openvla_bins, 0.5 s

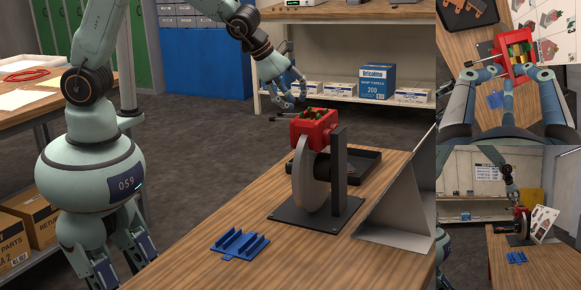R 205 -122 1417, 56 76 34, 20 27 -94, 25, tips 0 -20 147, 18 10 147, -17 10 146. Base. Camera 749, -10 -93 -36

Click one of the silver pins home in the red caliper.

103 129 143 110 185 88 44 128 128 128 128 128 128 128 128 128 128 128 128
